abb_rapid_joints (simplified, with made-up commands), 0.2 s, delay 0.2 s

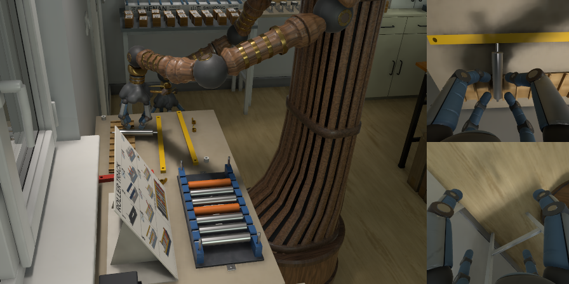R joints 102 46 -112 78 47 -66 -95, 417 -621 559, 0 0 -100, 0 100 0, 195, tips 0 -110 179, 109 0 179, 0 109 179, -109 0 179. L joints 6 71 -95 79 67 -79 17, 679 -146 851, 10 -2 -100, -52 85 -7, 52, tips 0 36 179, 35 0 179, 0 -36 179, -36 0 179. Torso joints 381. Base. Camera 992 1494 1753, -32 -80 -51, -93 35 3
T_ROB_R: MoveAbsJ [101.7,46.3,-111.9,77.9,47.2,-65.8,-95.4], v10, fine, tool0;
T_ROB_R: g_MoveTo 195.4;
T_ROB_R: Set_thumb [0.0,-109.6,178.9];
T_ROB_R: Set_index [109.4,0.0,179.0];
T_ROB_R: Set_middle [0.0,109.4,179.0];
T_ROB_R: Set_ring [-109.4,0.0,179.0];
T_ROB_L: MoveAbsJ [6.0,70.7,-94.9,78.5,66.6,-79.0,16.8], v10, fine, tool0;
T_ROB_L: g_MoveTo 52.0;
T_ROB_L: Set_thumb [0.0,35.5,178.8];
T_ROB_L: Set_index [35.5,-0.1,178.7];
T_ROB_L: Set_middle [0.4,-36.1,179.3];
T_ROB_L: Set_ring [-35.6,-0.3,178.5];
Set_torso [381.2];
Set_base [0.0,0.0,0.0];

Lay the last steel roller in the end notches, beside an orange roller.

T_ROB_L: MoveAbsJ [5.1,68.4,-95.8,75.2,64.8,-76.2,15.9], v80, fine, tool0;
T_ROB_L: Set_thumb [0.0,35.5,178.9];
T_ROB_L: Set_index [36.1,-0.1,179.3];
T_ROB_L: Set_middle [0.4,-36.2,179.3];
T_ROB_L: Set_ring [-35.7,-0.3,178.5];
Set_base [-0.1,0.0,0.0];
